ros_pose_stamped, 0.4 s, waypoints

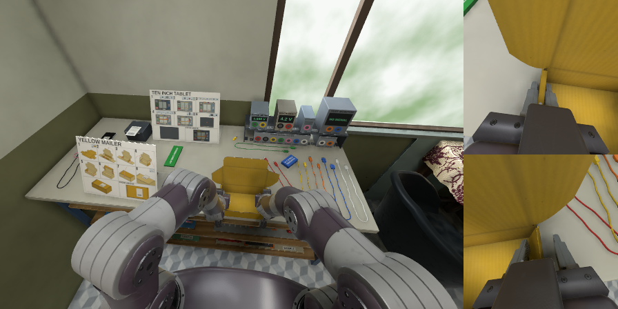R 492 -107 37, 65 -10 -75, -2 -99 11, 50. L 493 107 31, 73 4 -68, -1 -100 -7, 15. Base. Camera 20 8 794, 69 7 -72, 10 -100 0
right_pose: {position: {x: 0.4920, y: -0.1065, z: 0.0370}, orientation: {x: 0.936, y: 0.008, z: 0.347, w: 0.056}}
right_gripper: {position: 0.0501}
left_pose: {position: {x: 0.4926, y: 0.1075, z: 0.0306}, orientation: {x: -0.916, y: 0.019, z: -0.400, w: 0.029}}
left_gripper: {position: 0.0148}
base: {forward: 0.0000, left: 0.0000, turn_left: 0.000}

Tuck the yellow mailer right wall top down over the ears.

right_pose: {position: {x: 0.4929, y: -0.1067, z: 0.0348}, orientation: {x: 0.913, y: 0.009, z: 0.404, w: 0.050}}
right_gripper: {position: 0.0496}
left_pose: {position: {x: 0.4933, y: 0.1084, z: 0.0268}, orientation: {x: -0.909, y: 0.023, z: -0.416, w: 0.035}}
left_gripper: {position: 0.0101}
base: {forward: -0.0002, left: -0.0001, turn_left: 0.000}
